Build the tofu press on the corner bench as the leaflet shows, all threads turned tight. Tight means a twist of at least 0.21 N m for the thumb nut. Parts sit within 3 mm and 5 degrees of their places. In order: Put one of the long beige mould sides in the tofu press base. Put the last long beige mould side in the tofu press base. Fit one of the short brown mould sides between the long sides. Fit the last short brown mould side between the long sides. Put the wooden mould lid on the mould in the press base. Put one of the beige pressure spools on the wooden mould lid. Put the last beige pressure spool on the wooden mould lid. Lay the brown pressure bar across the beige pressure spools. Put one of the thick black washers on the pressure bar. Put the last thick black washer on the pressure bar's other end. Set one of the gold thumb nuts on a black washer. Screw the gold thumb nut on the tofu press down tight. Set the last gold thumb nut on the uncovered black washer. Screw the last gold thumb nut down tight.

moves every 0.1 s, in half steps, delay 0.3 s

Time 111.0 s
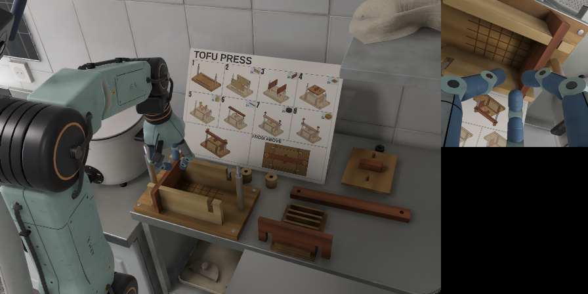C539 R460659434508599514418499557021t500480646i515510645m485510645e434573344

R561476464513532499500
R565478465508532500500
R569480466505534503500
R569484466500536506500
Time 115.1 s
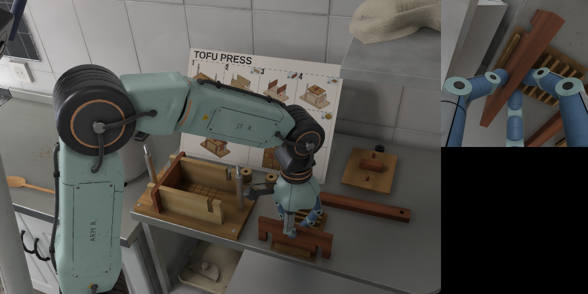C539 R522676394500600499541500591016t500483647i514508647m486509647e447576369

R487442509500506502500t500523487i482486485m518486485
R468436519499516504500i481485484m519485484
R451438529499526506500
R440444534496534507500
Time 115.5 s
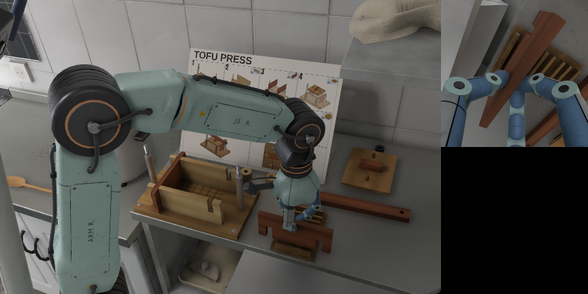C539 R522671394500600499541500591006t500485646i505507643m494507643e446576368

R435452535497538505500
R437460536495538505500
R440468532495538503500
R445474529496538501500
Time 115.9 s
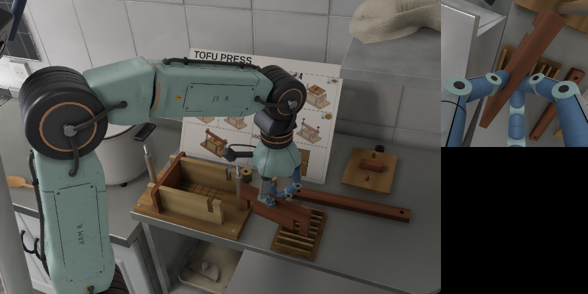C539 R511658401497600497559504580006t500485646i505507643m494507643e438574365

R450480524498538500500
R455486522499538498500
R462492521497538497500
R466496520497538495500
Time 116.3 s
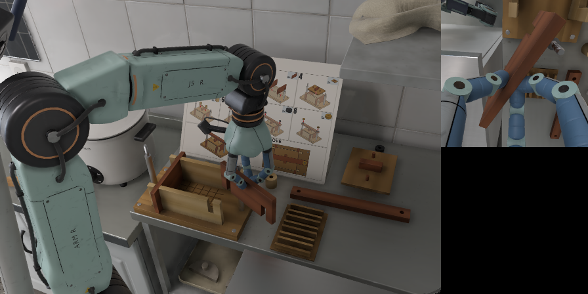C539 R498651407496600495580506560006t500485646i505507643m494507643e432573360

R472498520500538494500
R475500518501538494500
R480502520501538496500
R486502521502538499500
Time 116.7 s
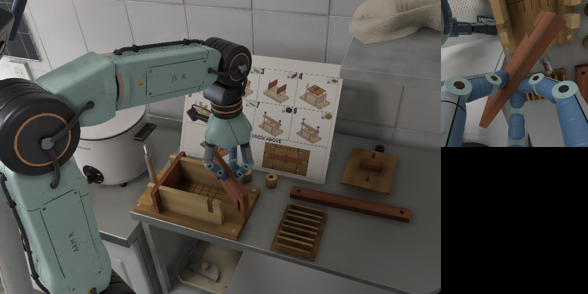C539 R490650412498600494594504535006t500485646i505507643m494507643e430573356

R492502525504538499500m519485485
R493502527504538499500
R495502528504538501500
R497504528503538503500
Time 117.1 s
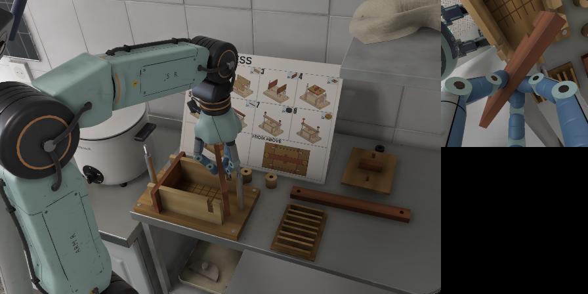C539 R486650416500600496600500507006t500485646i505507643m494507643e430573354

R497506526503536503500i482485485m518486485
R498508522503532503500
R498508516503526503500i482486485
R499506512502520500500t500522488
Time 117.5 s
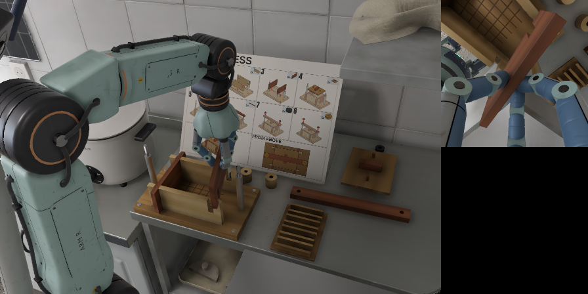C539 R485651422499600498598501478006t500485646i505507643m494507643e432573356

R499504506502514500500m517486486
Ri483486486
R500500500
Rt500521488
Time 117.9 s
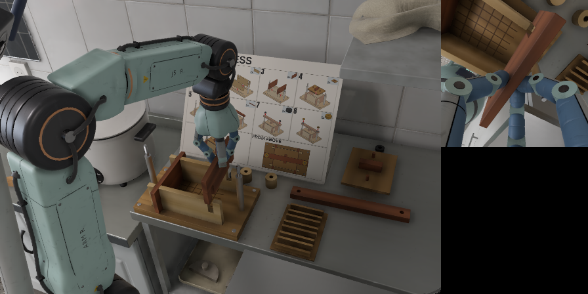C539 R485652426497600501592503461006t500485646i505507643m494507643e434573358

Ri484487487m516487487
R498502500t500520489
R498504500498500500500
R498504500
R500504500m515487488
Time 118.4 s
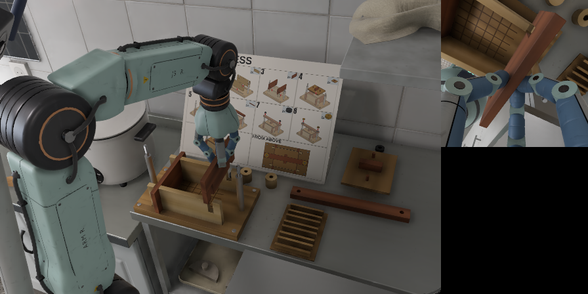C539 R485653426497600501591503460006t500485646i505507643m494507643e434573358

R500504498
R500506498i485487488
R500506500
R500508500
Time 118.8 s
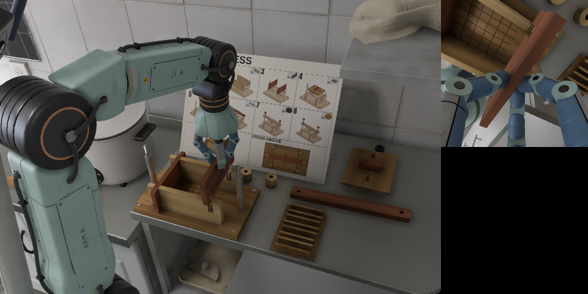C539 R485654426497600500591503460006t500485646i505507643m494507643e434573358

R500510500
R500512500
R500512500
R500510500
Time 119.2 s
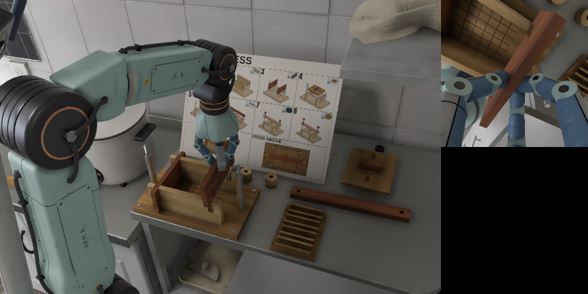C539 R485655426497600500591503460006t500485646i505507643m494507643e434573358

R500510500
R500510500
R498512500
R500512500
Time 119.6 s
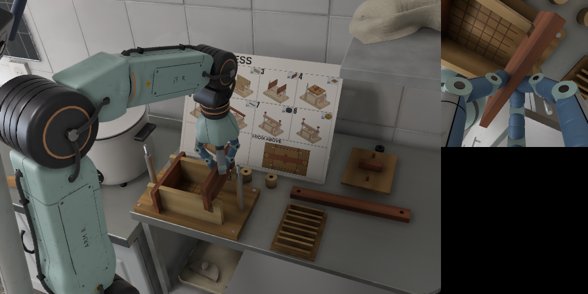C539 R485658426497600500591503460006t500485646i505507643m494507643e435573359

R500510500
R500510500
R500510500
R500510500
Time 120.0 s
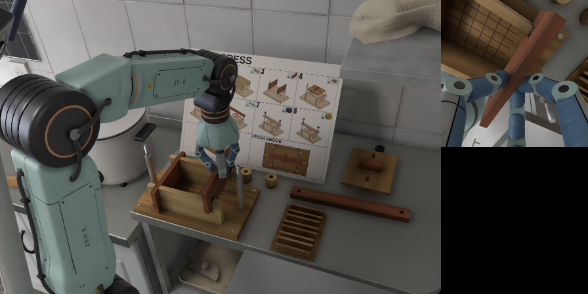C539 R485660426497600500591503460006t500485646i505507643m494507643e435573359

R500512500
R500512500
R500510500
R500510500
